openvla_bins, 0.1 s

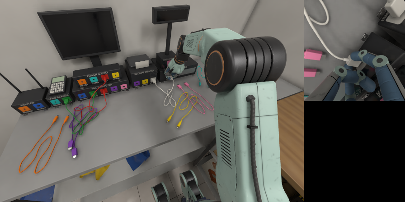R 124 -156 762, -14 39 91, -34 -88 33, 24, tips 0 28 102, 14 -8 142, -14 -7 142. Base. Head -21 47. Camera 491, 0 -68 -73

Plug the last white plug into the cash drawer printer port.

128 127 127 128 128 128 15 128 128 128 128 128 128 128 128 128 128 128 128 128 128
